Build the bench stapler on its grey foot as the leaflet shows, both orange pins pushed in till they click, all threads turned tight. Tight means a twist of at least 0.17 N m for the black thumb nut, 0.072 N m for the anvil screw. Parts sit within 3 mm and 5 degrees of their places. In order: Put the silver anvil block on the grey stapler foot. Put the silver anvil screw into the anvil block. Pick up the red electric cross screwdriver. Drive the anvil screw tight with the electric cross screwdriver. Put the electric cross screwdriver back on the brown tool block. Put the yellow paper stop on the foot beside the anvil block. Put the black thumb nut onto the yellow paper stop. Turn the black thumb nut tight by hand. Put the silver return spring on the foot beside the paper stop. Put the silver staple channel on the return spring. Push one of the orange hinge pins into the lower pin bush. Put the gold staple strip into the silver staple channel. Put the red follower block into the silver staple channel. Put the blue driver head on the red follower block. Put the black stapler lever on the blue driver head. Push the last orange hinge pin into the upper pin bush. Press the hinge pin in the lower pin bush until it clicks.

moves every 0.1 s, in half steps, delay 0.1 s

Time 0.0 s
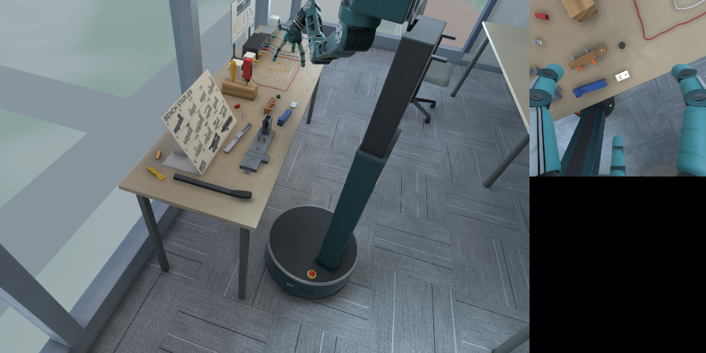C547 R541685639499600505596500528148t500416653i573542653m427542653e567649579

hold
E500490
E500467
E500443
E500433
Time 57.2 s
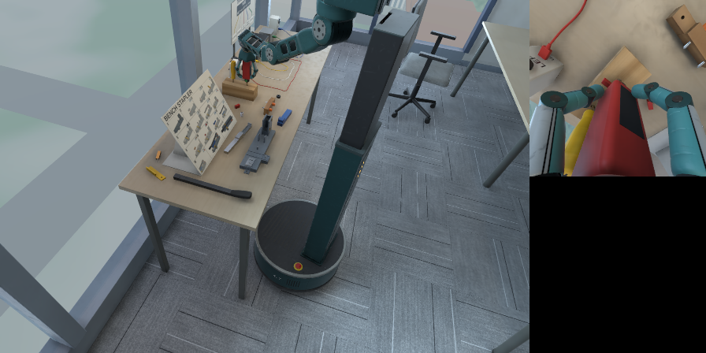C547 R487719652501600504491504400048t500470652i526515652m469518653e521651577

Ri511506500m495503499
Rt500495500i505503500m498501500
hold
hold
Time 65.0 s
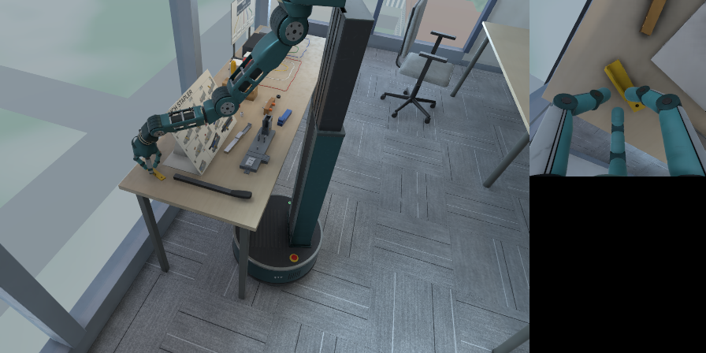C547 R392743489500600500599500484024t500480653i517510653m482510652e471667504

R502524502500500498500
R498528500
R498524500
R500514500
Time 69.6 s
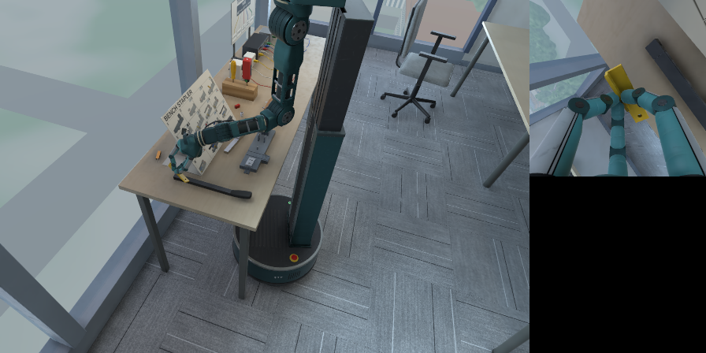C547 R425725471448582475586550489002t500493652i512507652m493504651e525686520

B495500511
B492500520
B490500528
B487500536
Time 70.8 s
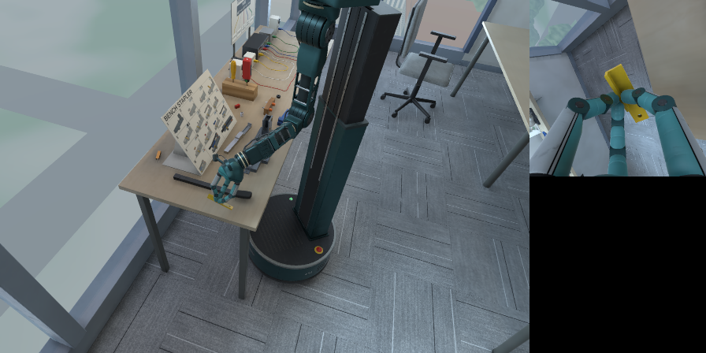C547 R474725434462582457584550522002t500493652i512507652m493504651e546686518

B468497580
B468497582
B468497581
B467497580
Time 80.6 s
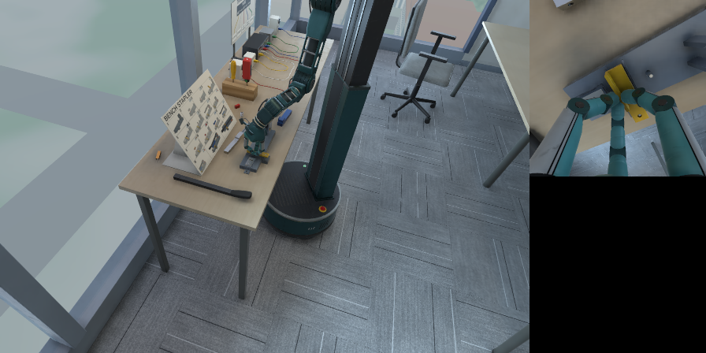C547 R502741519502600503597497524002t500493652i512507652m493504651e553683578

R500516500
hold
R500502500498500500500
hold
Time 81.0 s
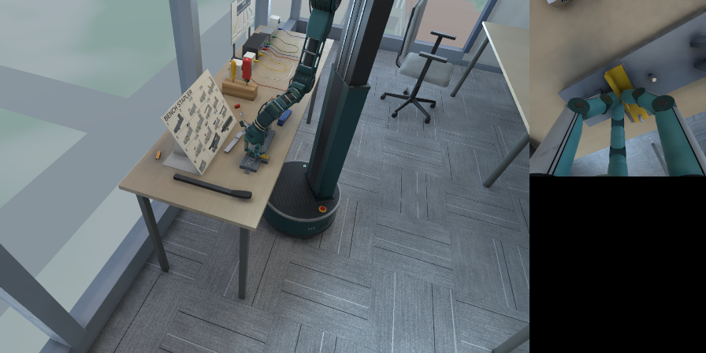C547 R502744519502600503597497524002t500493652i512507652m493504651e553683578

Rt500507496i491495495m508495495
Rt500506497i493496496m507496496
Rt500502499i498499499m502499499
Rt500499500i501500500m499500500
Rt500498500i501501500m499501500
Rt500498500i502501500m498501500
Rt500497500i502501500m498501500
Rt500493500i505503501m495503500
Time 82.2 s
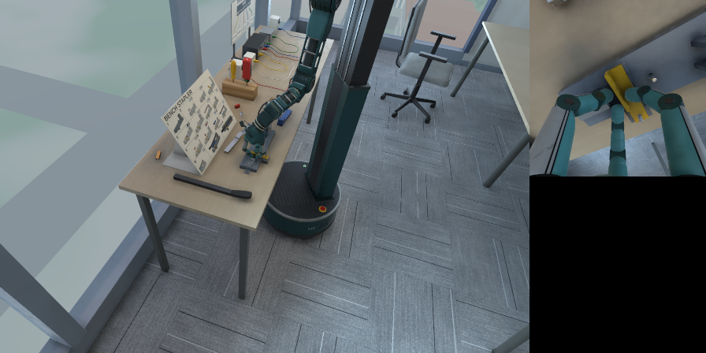C547 R502744519502600502597497524019t500483652i519511651m487508652e553683578

hold
hold
R500478502t500496500i507504501m496502500
R498454508500504502500t500492500i512507501m493504500
R488440532495516511500i505503500
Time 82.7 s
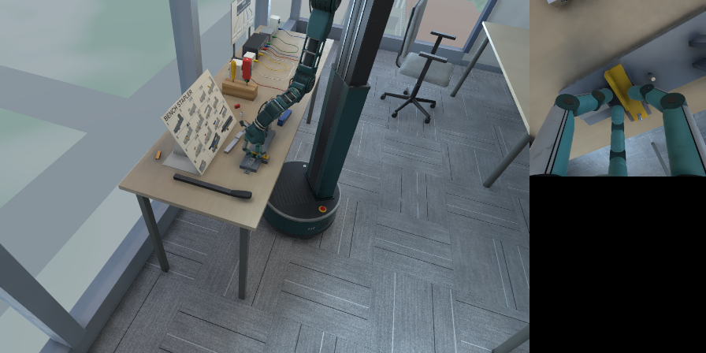C547 R502742519502600502597497524024t500482652i523513653m485509652e553683578

R478436559491528521500i499499500
R471442580488538524500i494497499
R469452591486544525500i494496500
R467462597483548527500
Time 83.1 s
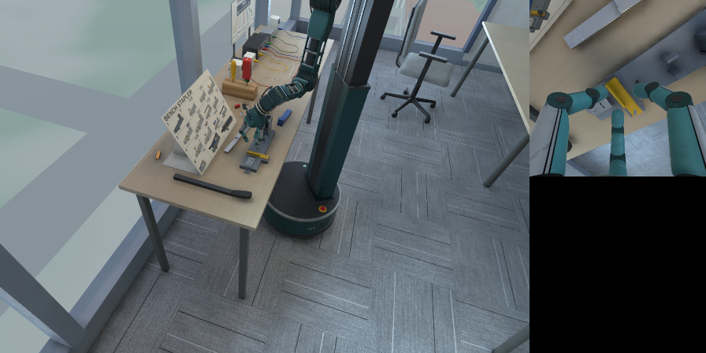C547 R497729530489599497599511505037t500475652i526515653m479512652e558685587

R465466597482550525500
R465470599480552522500
R467472599481552520500
R471474600480554516500
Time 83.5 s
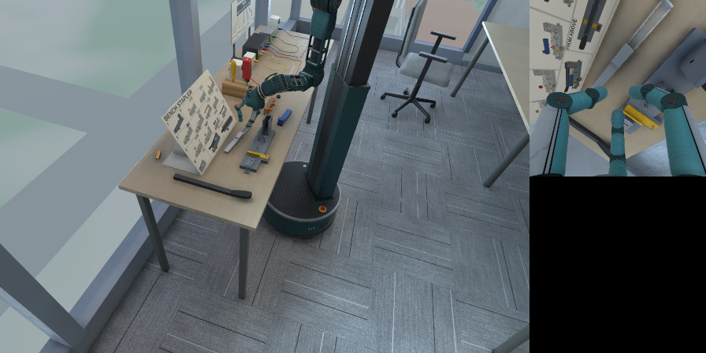C547 R489721552469595490590526466034t500475652i522513653m478512653e567686599

R475476601479554512500
R480478604480554508500
R486480606481556504500
R496486606484554500500
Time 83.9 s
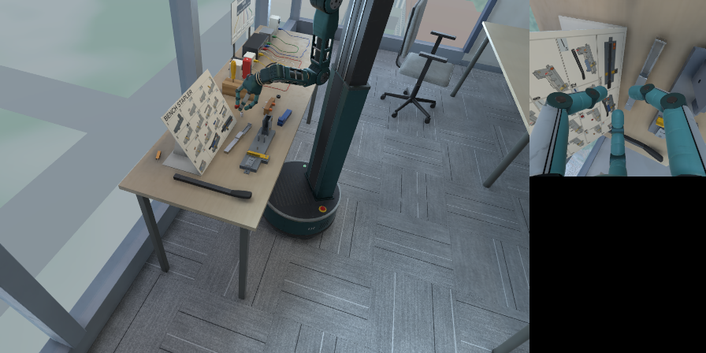C547 R483715574457590490567524430034t500475652i522513653m478512653e573685602

R507490604488552499500
R519492605490548498500
R529496605493546496500
R538502601494542492500
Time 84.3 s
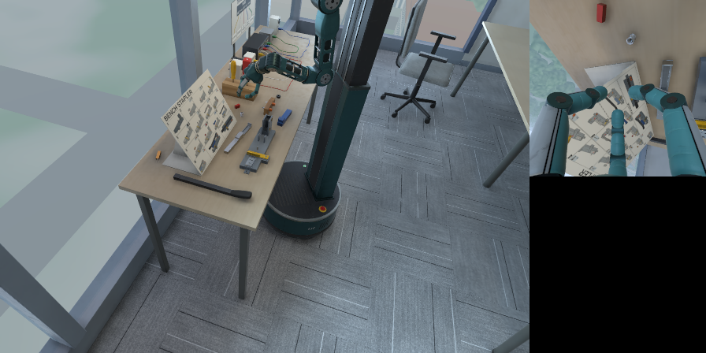C547 R484712597455589497535514407034t500475652i522513653m478513653e577685599

R543506596496538491500
R548510593498534489500
R553516590498528489500
R560524586499524485500
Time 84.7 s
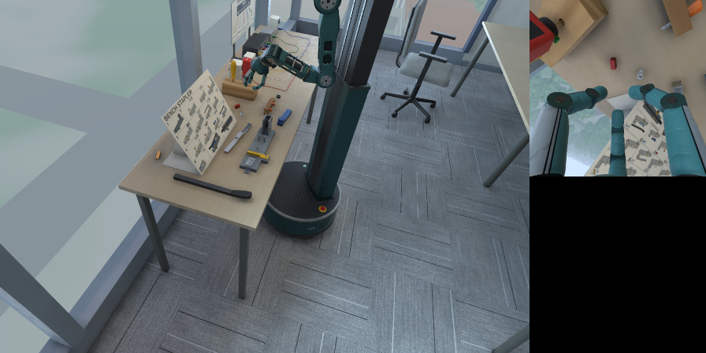C547 R494713619460592505507509401034t500475652i522513653m478513653e580684595

R565528581500520484500
R567536573498514481500
R571544568499510479500
R574552560497504477500
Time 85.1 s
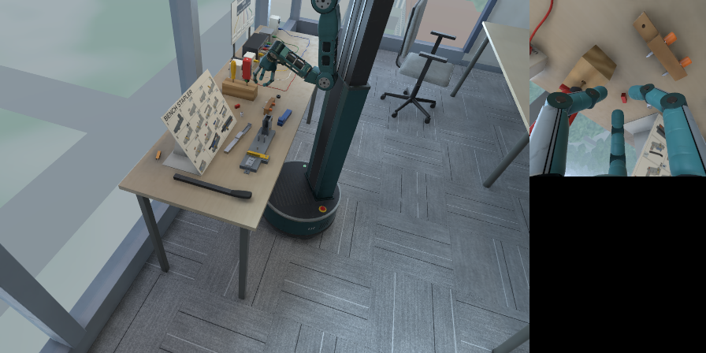C547 R508720637472596508494507400034t500475652i522513653m478513653e581684588

R574558554496498474500
R571564547494496474500
R567566540491494475500
R553564529492492480500
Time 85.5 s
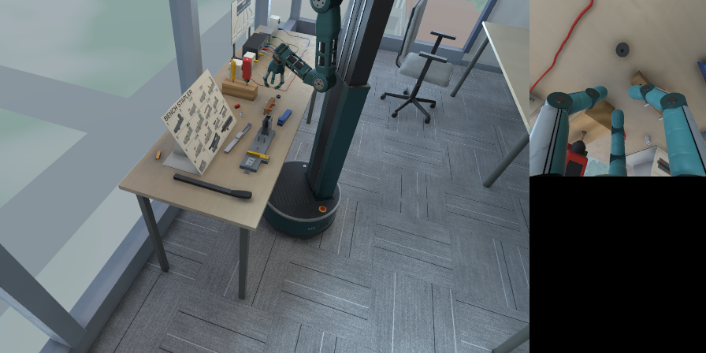C547 R524732649490599504494504400034t500475652i522513653m478513653e577684584

R535556518497494487500
R519534508
R506510501500498498500
hold
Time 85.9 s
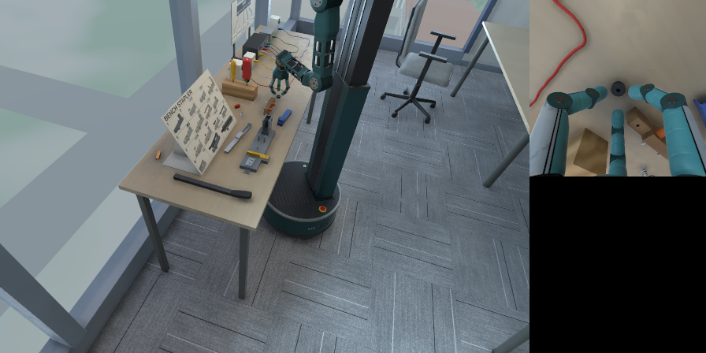C547 R533743653499600500498500400034t500475652i522513653m478513653e573684584

hold
R502514500
R504526501
R502528500
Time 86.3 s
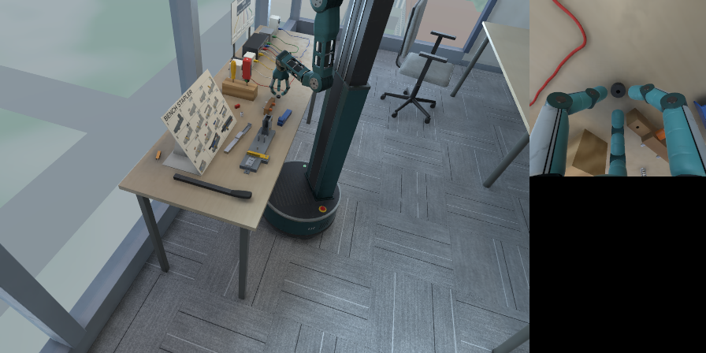C547 R533745653500600500499500400034t500475652i522513653m478513653e573684583

R500524500
R500516500
hold
hold
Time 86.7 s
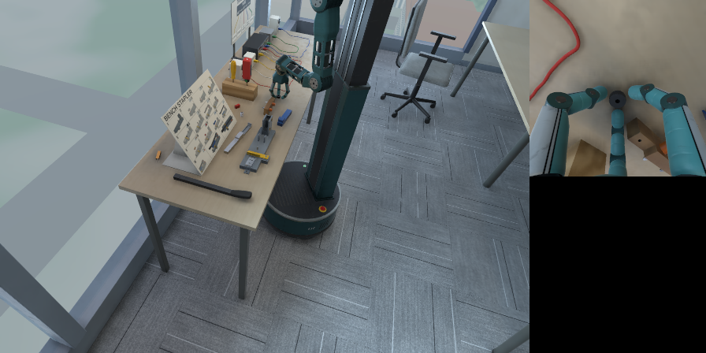C547 R533750653500600500499500400034t500475652i522513653m478513653e573684584

Rt500502500i497498500m503499500
Rt500505500i495497500m504497500
hold
Rt500505500i495497500m505497500
Rt500505500i495497500m505497500
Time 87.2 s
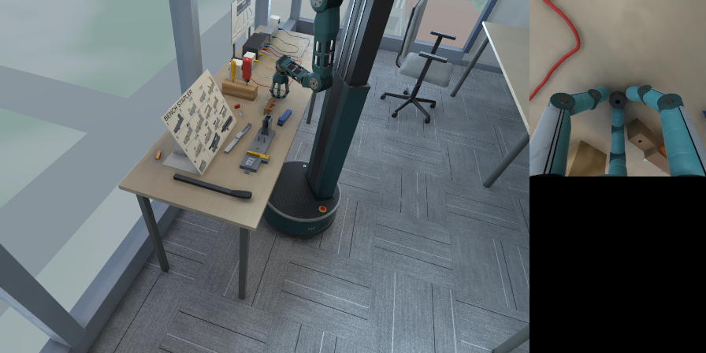C547 R533750653500600500499500400026t500479652i518511653m481511653e573684584

Ri495497500
Rt500499500i497498499m501500499
Rt500503498i495497497m505497497
Rt500506497i491495495m509495495
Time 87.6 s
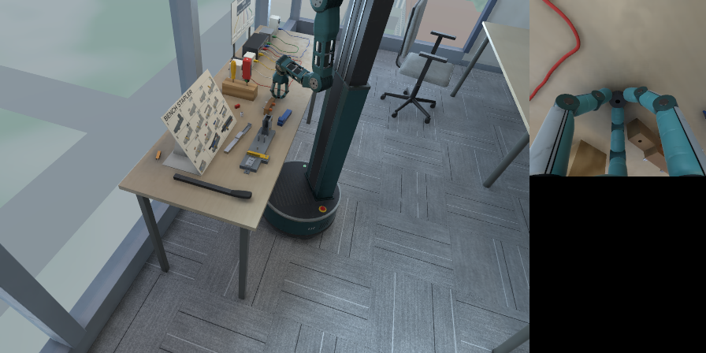C547 R533750653500600500499500400020t500482653i515509654m484509653e573684584

Ri493496496m507496497
R500498500t500505498
R500494500
R500490500
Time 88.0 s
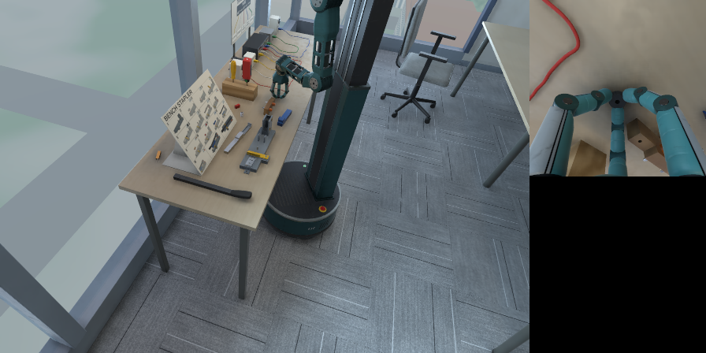C547 R533750653500600500499500400018t500482652i515508653m485509652e573684584

R500486500
R500486500
R500492500
hold
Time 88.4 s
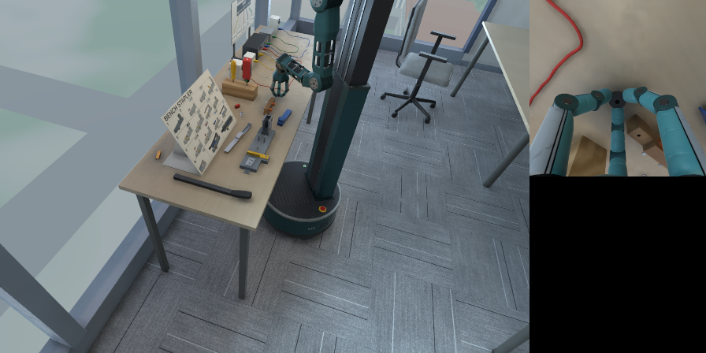C547 R533747653500600500499500400018t500482652i515508653m485509652e573684583

hold
R490474500501502502500
R480448499503504505500
R466430494504504507500
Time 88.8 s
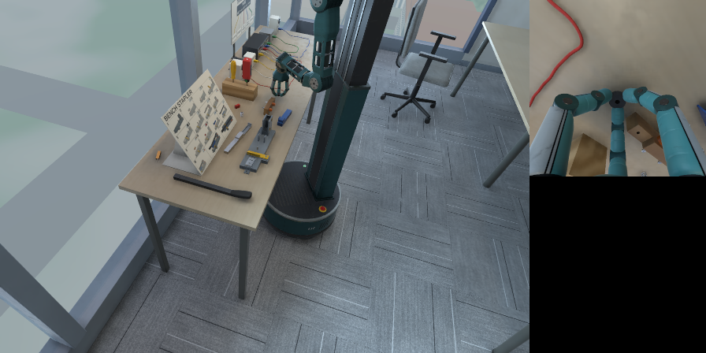C547 R533745653499600500498500400018t500482652i515508653m485509652e574684583

R454418487506502512500t500506497i493495496m507495496
R446418477505500513500i492495496m508494496
R442424466503498513500t500507497i491494495m509494495
R439434451503494513500i491494495m509494495
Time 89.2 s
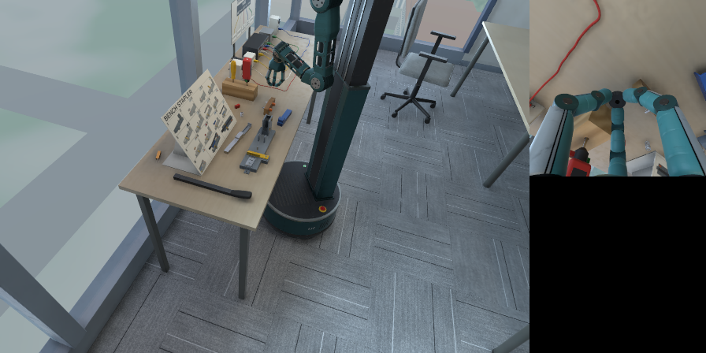C547 R523728650491599505496505400018t500482652i515508652m485509652e575684586

R440446439503488513500i491494495
R443460427502484511500i491494495m508494496
R447470420500482510500
R450478413500478510500
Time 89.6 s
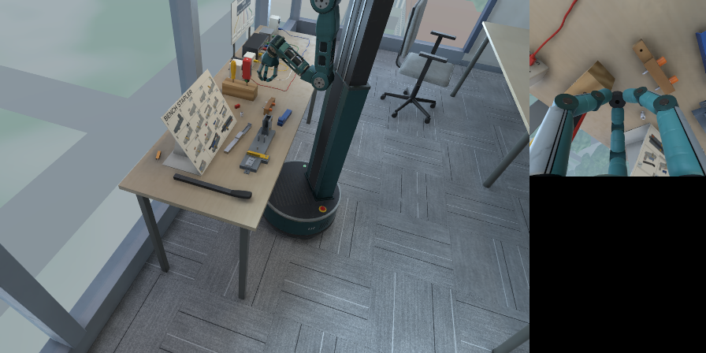C547 R510715638482598507504508400017t500482652i514508652m485508652e577685590

R458486408500476508500m508494496
R463492403502474509500m508494496
R467494402502472509500m508494496
R476496400501470506500m508494496
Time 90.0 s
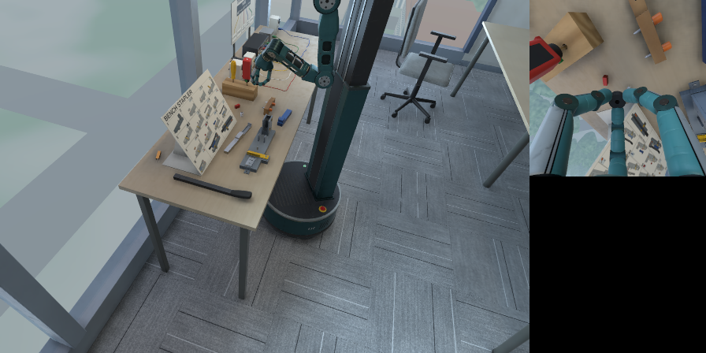C547 R500711617474596505520510403018t500482652i514508652m485508652e579684595

R483498397503468507500i491494496m508494496
R489500397503468507500i491494496m508493496
R497500397504466507500i491494496m508493496
R507500397505464505500i491494495m508493496
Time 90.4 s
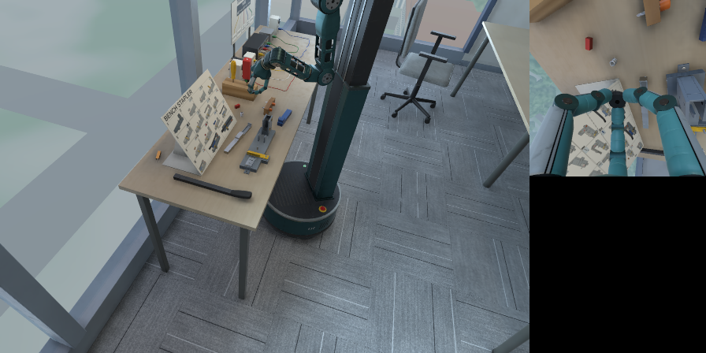C547 R496710595468595501541515410018t500482652i514508653m485508652e578684601

R516502397505462505500i491494495m508493496
R523504399505460505500i491494495m508493496
R531506402505458505500i491494495m508493495
R540512407505454505500i491494495m508493495
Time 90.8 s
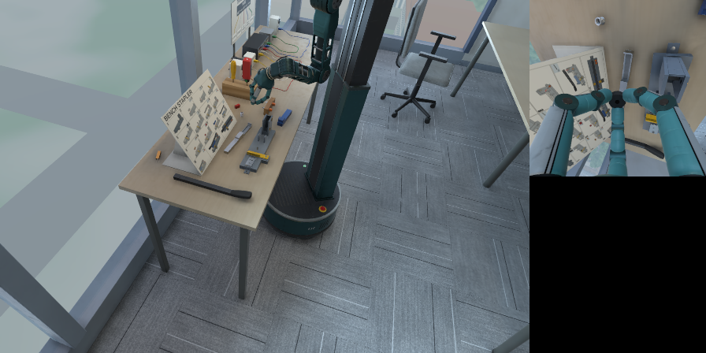C547 R499710572464593497563522425017t500482652i514508653m485508652e573685606

R549518411503450505500i491494495m508493495
R557528423501446506500i491494495m508493496
R562538434499442506500i491494495m507493496
R567550450494438507500i492493495m507493496
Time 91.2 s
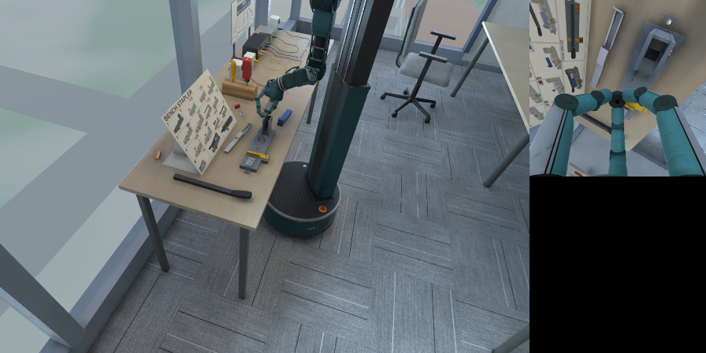C547 R510714553462592486584528453017t500482652i514508652m485508652e570684611

R568558464490438508500i492493495m508493495
R569564479488442509500i492493495m508493495
R566568489487444511500i492493495m508493495
R556562497487452511500i492493495m507493496
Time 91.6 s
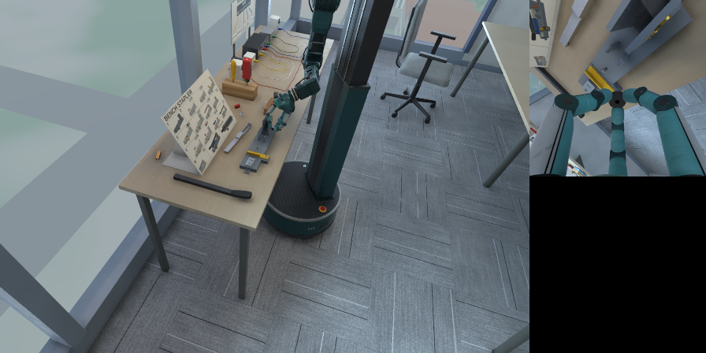C547 R524725543466588465594533492017t500482652i514508652m486508652e567679628

R545552502488462509500i492493495m507493496
R526532504493478504500i492493496m507493496
Ri492493496m507493496
Ri492493496m507493496
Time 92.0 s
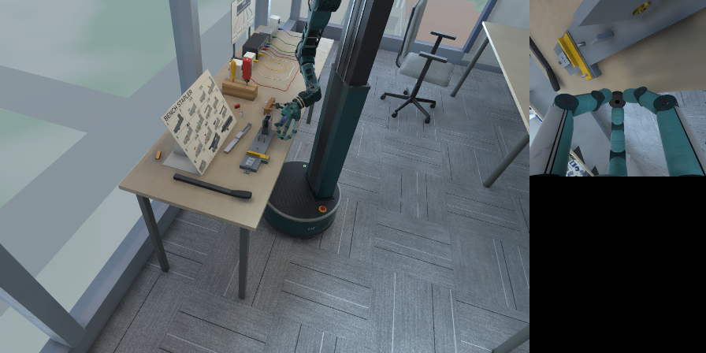C547 R534735543472582450590540515017t500482652i514508652m485508652e559675637

R502502500i492493495m507493496
Ri492493495m507493496
Rt500508497i492493495m507493496
R500498500i492493496m507493496
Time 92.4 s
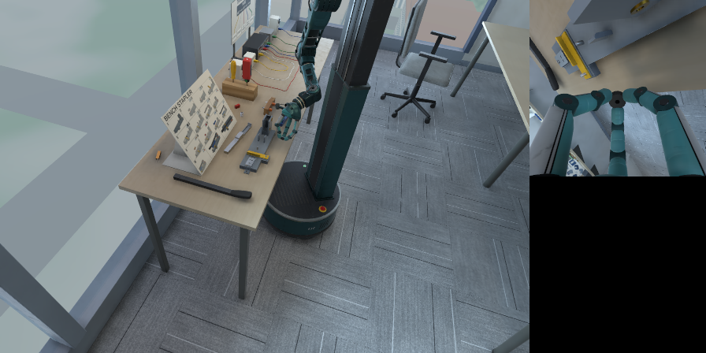C547 R534736543472582450591540515017t500482652i514508652m485508652e559675637

R500490500i492493496m507493496e502490500
R500476500i492493496m507493496e502474500
R500460500i492493495m507493496e501462502
R500450500i492493495m507493496e501458504
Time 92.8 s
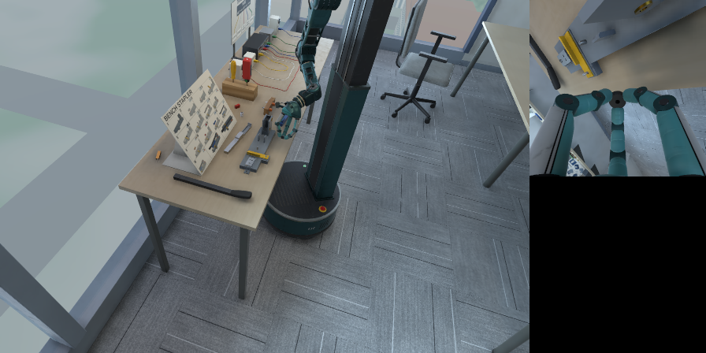C547 R534733543472582450591540515017t500483652i515508653m485508652e560673637

R500450500i492493495m507493496e500458502
R500456500i492493496m507493496e500458500
R500462500i492493496m507493496e500458500
R500464500i492493496m507493496e500458498
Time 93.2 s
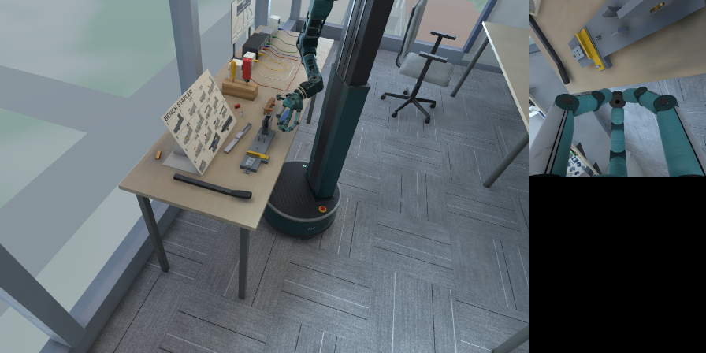C547 R534722543472582450591540515017t500483652i515508652m485508652e559663637

R500474500i492493495m507493496e501464496
Ri492493495m507493496
Ri492493495m507493496
Ri492493496m507493496
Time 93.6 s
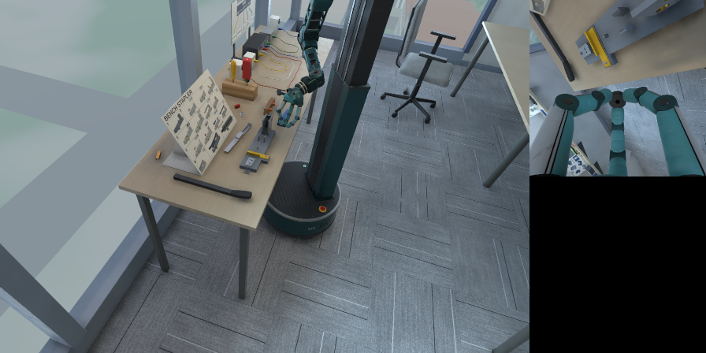C547 R534717543472582450591540515017t500483652i515508652m485508652e560656637

Ri492493496m507493496
Ri492493496m507493496
R499504496504498499500i492493495m507493496
R491514484517496496500i492493495m507493496
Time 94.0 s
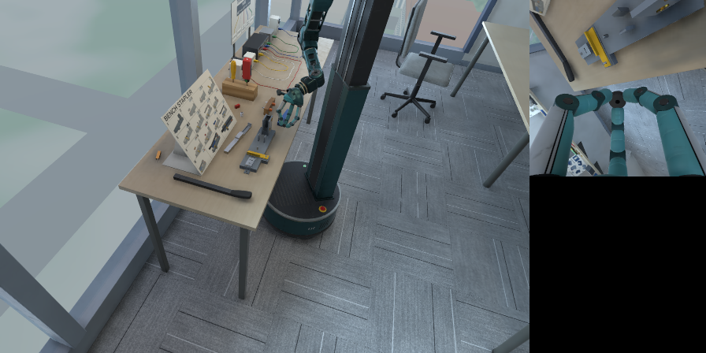C547 R534717543472582450591540515017t500483652i515508653m485508652e560656637

R481524469530492493500i492493495m507493496
R468538454539482491500i492493496m507493496
R456548443543472490500i492493496m507493496
R447550438538462494500i492493496m507493496
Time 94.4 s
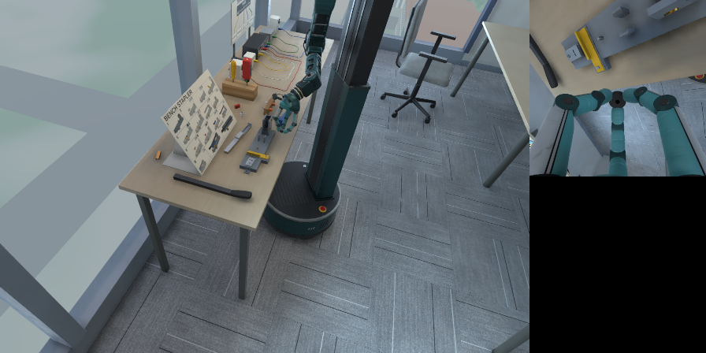C547 R530723537480592466591531529017t500483652i515508652m485508652e569662625

R443544437532456495500i492493495m507493496
R447534447530454493500i492493495m507493496
R455526455529456488500i492493495m507493496
R468530468525466489500i492493496m507493496
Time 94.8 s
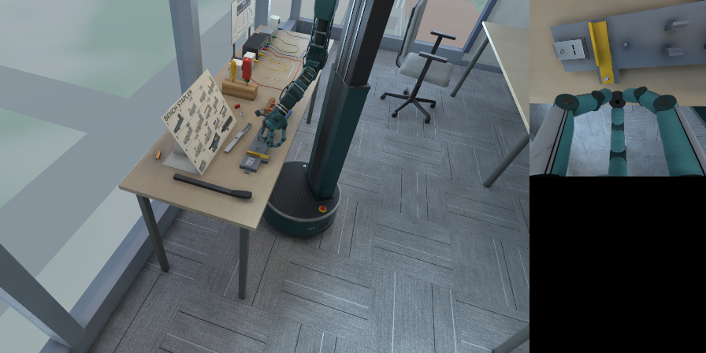C547 R519733524492599487578514561017t500483652i515508652m485508652e566667600

R480528479516478491500i492493496m507493496
R492516492507488496500i492493496m507492496
Ri492493495m507493496
Ri492493495m507493496
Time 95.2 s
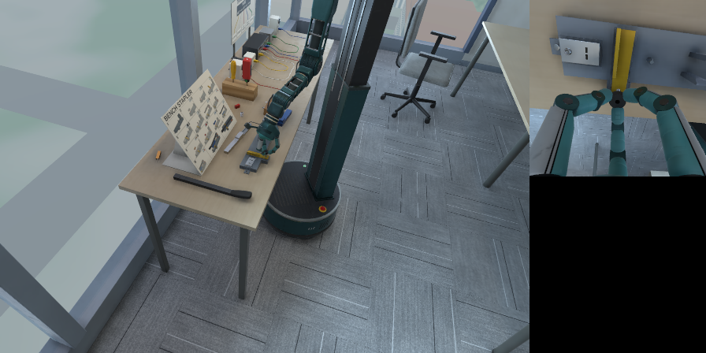C547 R514738519500600500565500576017t500483652i515508653m485508652e559666588

Rt500508496i492493495m507492496
Ri492493496m507492496
R500502498i493493496m507492496
R502506499t500507497i492493496m507492496
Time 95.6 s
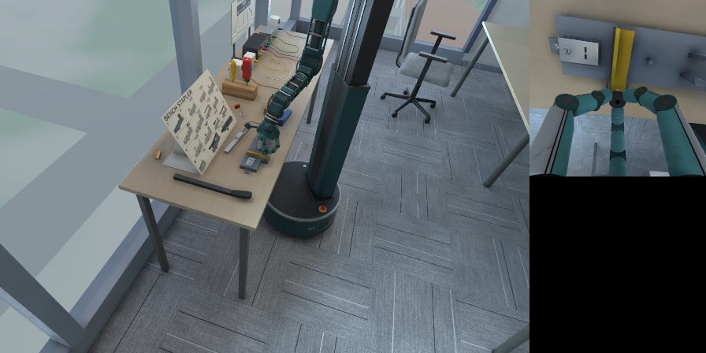C547 R514738520500600500565500576017t500483652i515508652m485509652e559667588

R504512499i492493496m507492496
R502514500i492493496m507492496
R500512500t500508497i492493496m507492496
Ri492493496m507492496
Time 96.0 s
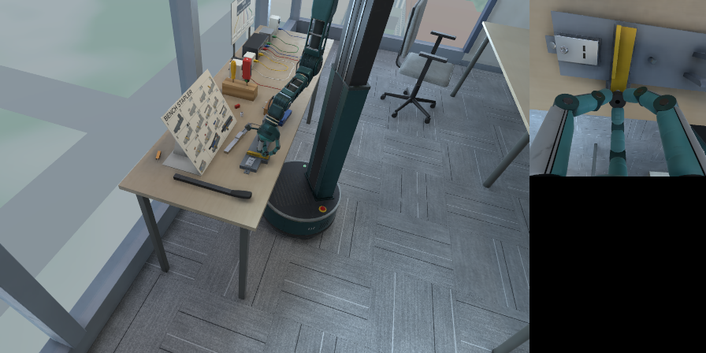C547 R515741519500600500565500576018t500483652i515508653m485508652e559666588

R500502500i492493495m507492496
Ri492493495m507492496
Ri492493495m507492496
Ri492493496m507492496
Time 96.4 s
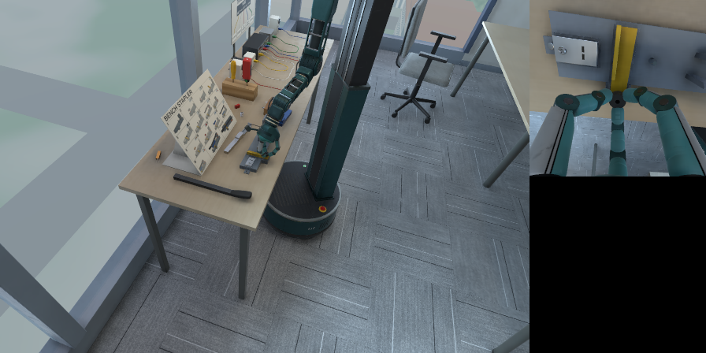C547 R515741519500600500565500576017t500483652i515508653m485509652e559666587

Rt500507497i492493496m507492496
Ri493493496m507492496
Rt500508496i492493495m507492496
R502498500i492493495m507492496
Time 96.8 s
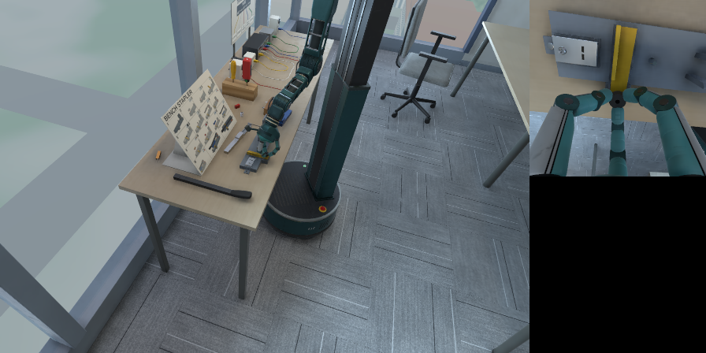C547 R515741519500600500565500576018t500483652i515508653m485509652e559666587

Ri492493495m507492496
Rt500507497i492493496m507492496
Ri493493496m507492496
R500502500i493493496m507492496
